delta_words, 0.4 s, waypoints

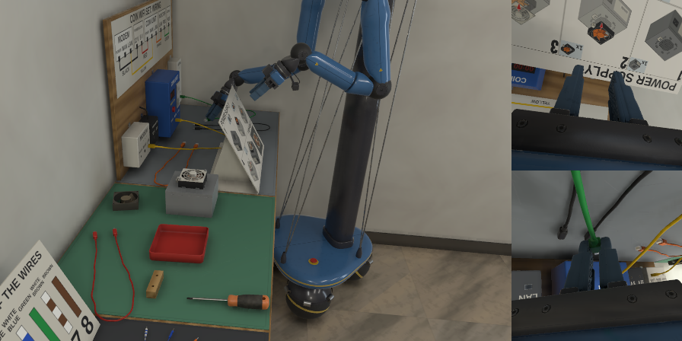R -166 748 1972, -52 73 -44, 65 0 -76, 13. L 27 507 1597, -70 71 -4, 5 0 -100, 34. Base. Camera 805, 3 46 89, 100 -6 0

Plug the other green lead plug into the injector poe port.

R left 72 up 27 away 62 cw 28 tipleft 1 close 13 L right 0 B500500500
